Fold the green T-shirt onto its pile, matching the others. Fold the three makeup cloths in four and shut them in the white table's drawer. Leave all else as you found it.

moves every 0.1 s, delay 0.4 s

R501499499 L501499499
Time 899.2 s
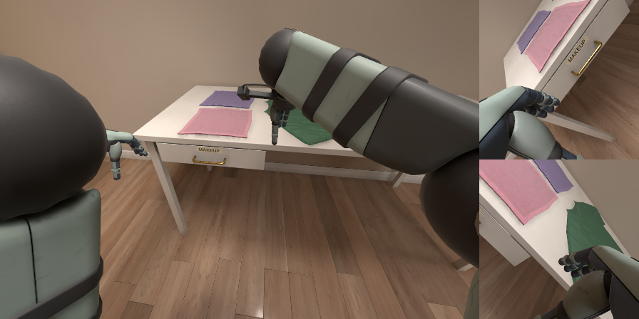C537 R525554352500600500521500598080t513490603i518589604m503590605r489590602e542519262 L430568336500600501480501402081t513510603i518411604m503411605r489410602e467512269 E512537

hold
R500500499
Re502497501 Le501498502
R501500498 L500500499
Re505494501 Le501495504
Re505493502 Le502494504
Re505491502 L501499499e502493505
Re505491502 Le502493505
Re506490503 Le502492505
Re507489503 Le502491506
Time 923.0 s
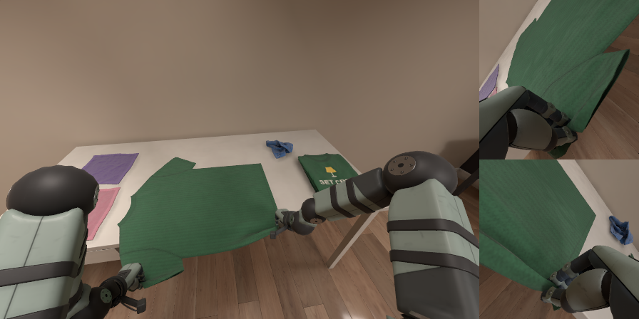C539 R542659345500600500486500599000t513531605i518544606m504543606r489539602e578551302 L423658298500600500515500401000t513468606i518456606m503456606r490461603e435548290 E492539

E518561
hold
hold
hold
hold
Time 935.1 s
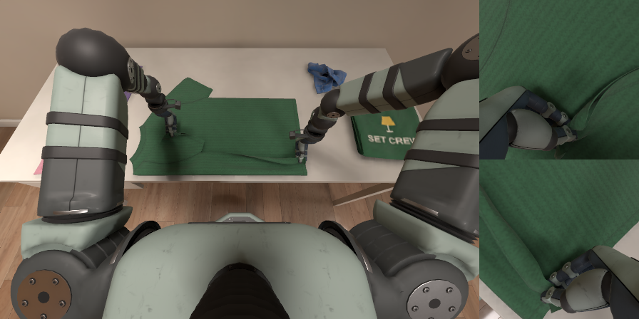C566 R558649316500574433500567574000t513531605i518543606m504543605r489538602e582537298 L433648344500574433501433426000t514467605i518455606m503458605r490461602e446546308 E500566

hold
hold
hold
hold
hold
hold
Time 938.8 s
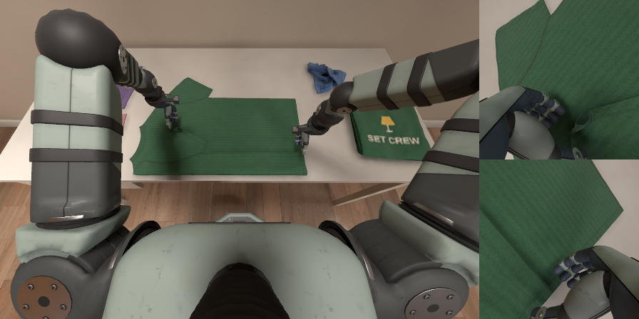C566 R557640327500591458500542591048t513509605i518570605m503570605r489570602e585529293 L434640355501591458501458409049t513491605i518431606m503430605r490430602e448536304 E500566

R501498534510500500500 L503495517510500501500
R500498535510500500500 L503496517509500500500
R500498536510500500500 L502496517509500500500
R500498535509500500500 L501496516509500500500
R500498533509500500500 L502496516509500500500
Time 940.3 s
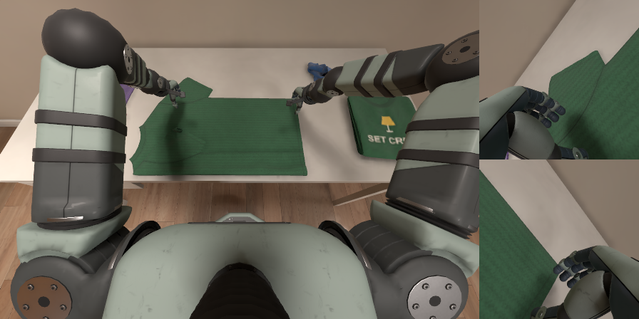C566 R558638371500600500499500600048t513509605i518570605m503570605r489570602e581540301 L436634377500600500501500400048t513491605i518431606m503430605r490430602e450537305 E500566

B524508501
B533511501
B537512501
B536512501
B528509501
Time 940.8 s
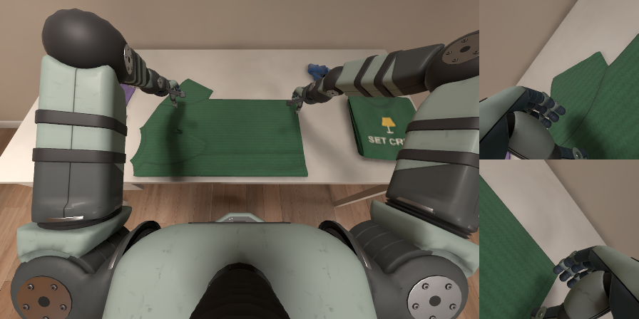C566 R558638372500600500499500600048t513509605i518570605m503570605r489570602e580540303 L436633379499600501501501400048t513491605i518431606m503430605r490430602e449538307 E500566

B516505501
hold
hold
hold
hold
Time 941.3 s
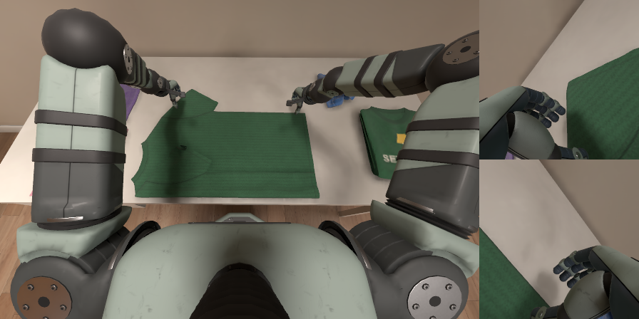C567 R558638369501600499499501600048t513509605i518570605m503570605r489570602e582539298 L437635376500600500501500400048t513491605i518431606m503430605r490430602e451537302 E500566

hold
hold
hold
hold
hold
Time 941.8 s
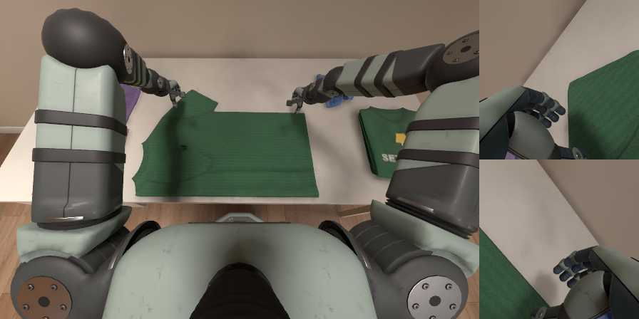C566 R558638371500600500499500600048t513509605i518570605m503570605r489570602e580540301 L437634378500600500501500400048t513491605i518431606m503430605r490430602e450537305 E500566

hold
R502501499 L502502506
R504503498 L504505513
R507505498 L506509520
R509507497 L508510526
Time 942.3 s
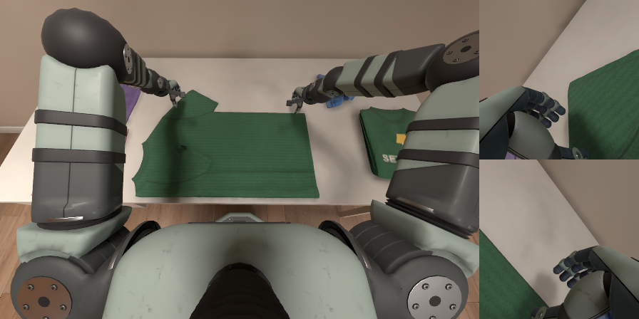C566 R558638371500600500499500600048t513509605i518570605m503570605r489570602e581540301 L437634377500600500501500400048t513491605i518431606m503430605r490430602e450537305 E500566

R510508497 L509512528
R510509496 L509513528
R511512496 L508515526
R510514497 L506517523
R507513497 L504517517
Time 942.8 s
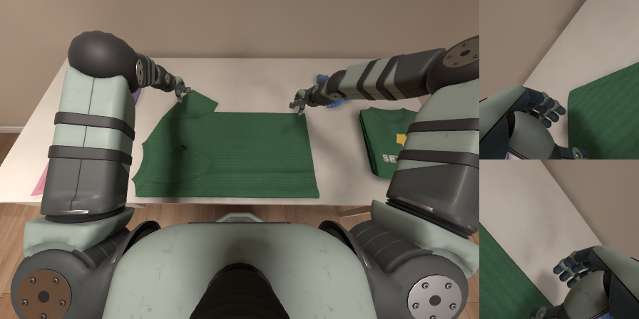C566 R562641370500600500499500600048t513509605i518570605m503570605r489570602e583542300 L440639389500600500501500400048t513491605i518431606m503430605r490430602e449549309 E500566

R504511498 L502513510
R502506498500501500500 L500506503
hold
hold
hold
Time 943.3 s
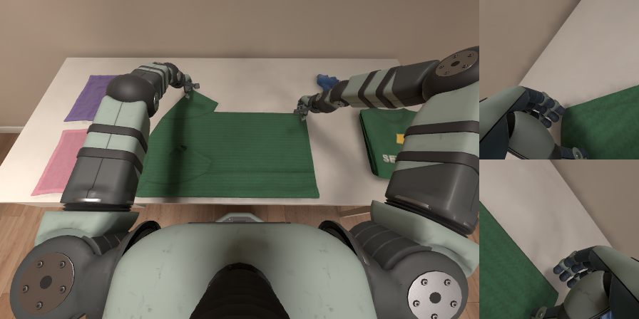C566 R567649369500600500499500600048t513509605i518570605m503570605r489570602e585546301 L444648401500600500501500400048t513491605i518431606m503430605r490430602e446569311 E500566

hold
hold
R500501499 L500501498
R500503499 L500503499
R500505499 L500505499
R499507499 L500506499
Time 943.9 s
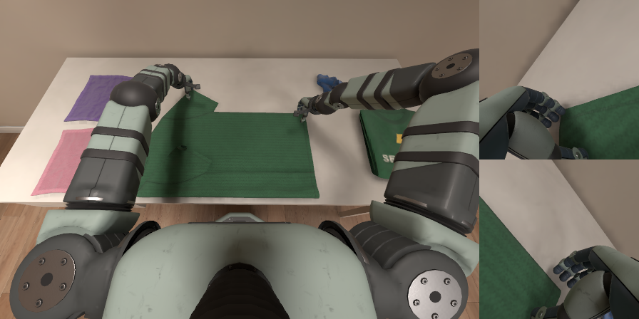C566 R567649369500600500500500600048t513509605i518570605m503570605r489570602e585547301 L443649401500600500501500400048t513491605i518431606m503430605r490430602e445570311 E500566

R499508499 L500507499
R500507499 L500506499
R500505499 L500505498
R500504499 L500506497i500498500
R500503499 L500506497t500499500
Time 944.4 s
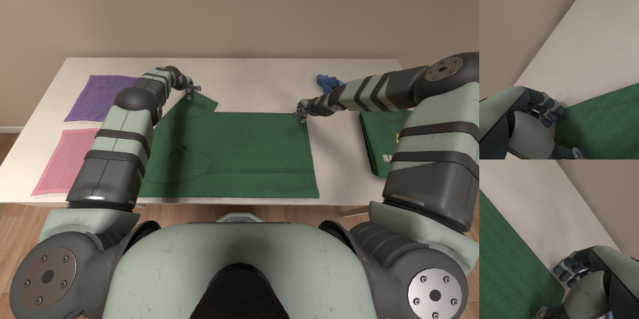C566 R567653369500600500500500600048t513509605i518570605m503570605r489570602e585549302 L444652402500600500501500400048t513491605i518431606m503430605r490430602e445575311 E500566

Li500497500
Lm500499500
Lt500498500i500496500
hold
hold
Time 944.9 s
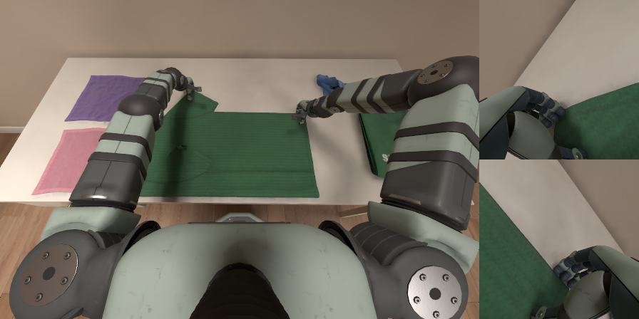C566 R567654370500600500500500600048t513509605i518570605m503570605r489570602e584551304 L444652403500600501500501400048t513492605i517432605m503431605r490430602e444578312 E500566

Rt499502500i500498501m500498501r500498500 L500505497i500501500m500501500r500502500
Rt500506500i500495500m500495500r500495500 L500504497t500495500i500505500m500504500r500505500
Lm500505500
Ri500495500m500495500r500495500 Li500505500r500505500
Ri500495500m500495500r500495500 Lt500495500i500505500m500505500r500505500
Rm500495500r500495500 Lm500504500r500505500
Rt500505500i500495500m500495500r500495500 Lt501495500i501504500m500504500r500506500
Ri500495500m500495500r500495500 Li501504500m500504500r500506500
Rt500506500i500495500m500495500r500495500 Lt501495500i500504500m500504500r500506500
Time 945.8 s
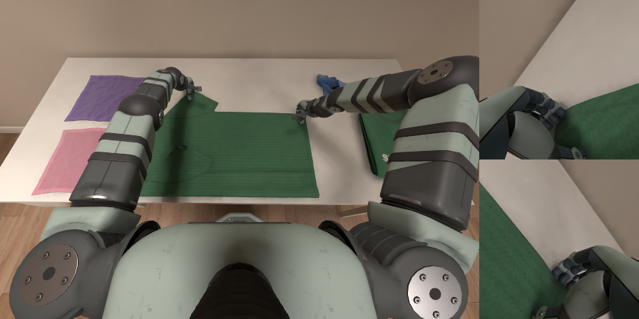C566 R567654370500600500500500600041t513510605i518564605m503565605r489564602e584551303 L444652403500600501501501400043t512490605i517435605m503435605r490435603e444578311 E500566

Ri500495500m500495500r500495500 Lt500495500i500504500m500504500r500506500
Rt500506500i500495500m500495500r500495500 Lt500494500i500504500m500504500r500506500
Rt500507500i500495500m500495500r500495500 Lt500494500i500504500m500504500r500506500
Ri500495500m500495500r500495500 L499504497t500493499i500504500m500504500r500506500
Rt500508499i500495500m500495500r500495500 Lt500493499i500504500m500505500r500506499
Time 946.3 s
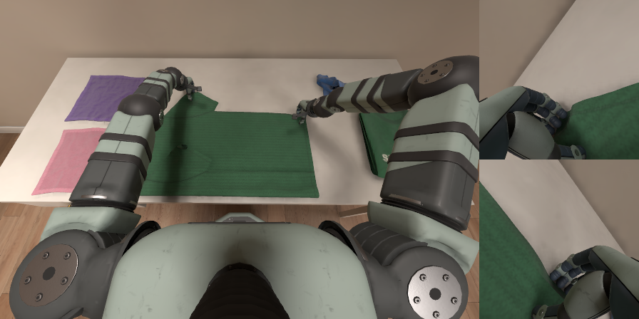C566 R567654369500600499500501600033t513512605i518557605m503557605r489556602e584551304 L444652403500600501501501400035t512488605i518438605m503441605r490444603e444578312 E500566

Rt500509499i500495500m500495500r500495500 Lt500493499i500504500m500505500r500506499
Ri500494500m500495500r500495500 Lt500494500i500504500m500505500r500506500
Rt500507500i500494500m500495500r500495500 Lt500495500i500504500m500505500
Rt500507500i500494500m500495500r500494500 Lt500495500i500504500m500505500r500505500
Rt500507500i500494499m500495500r500494500 Lt500494500i500504500m500505500r500505500
